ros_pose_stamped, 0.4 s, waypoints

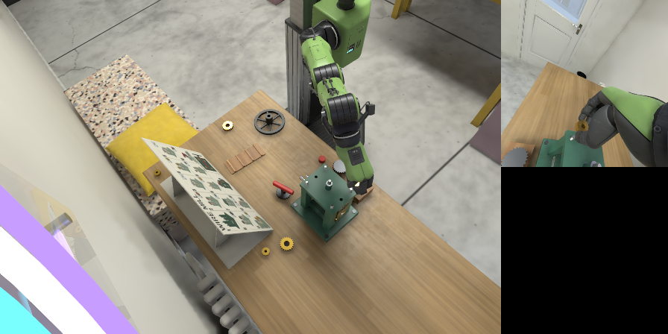R 633 -500 237, 0 0 -100, 96 -27 0, 18, tips 16 31 124, 24 65 126, 6 63 125, -10 43 56. Base. Camera 865 -895 1071, -46 20 -86, 57 82 -11
pose: {position: {x: 0.6327, y: -0.5003, z: 0.2374}, orientation: {x: 0.796, y: 0.605, z: 0.000, w: 0.000}}
gripper: {position: 0.0179}
thumb: {thumb_x: 0.0164, thumb_y: 0.0311, thumb_z: 0.1242}
index: {index_x: 0.0236, index_y: 0.0652, index_z: 0.1256}
middle: {middle_x: 0.0064, middle_y: 0.0629, middle_z: 0.1249}
ring: {ring_x: -0.0099, ring_y: 0.0430, ring_z: 0.0560}
base: {forward: 0.0000, left: 0.0000, turn_left: 0.000}

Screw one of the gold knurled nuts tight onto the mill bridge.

pose: {position: {x: 0.6322, y: -0.4996, z: 0.2286}, orientation: {x: 0.796, y: 0.605, z: 0.000, w: 0.001}}
gripper: {position: 0.0029}
thumb: {thumb_x: 0.0176, thumb_y: 0.0410, thumb_z: 0.1217}
index: {index_x: 0.0227, index_y: 0.0596, index_z: 0.1242}
middle: {middle_x: 0.0063, middle_y: 0.0576, middle_z: 0.1228}
ring: {ring_x: -0.0099, ring_y: 0.0431, ring_z: 0.0560}
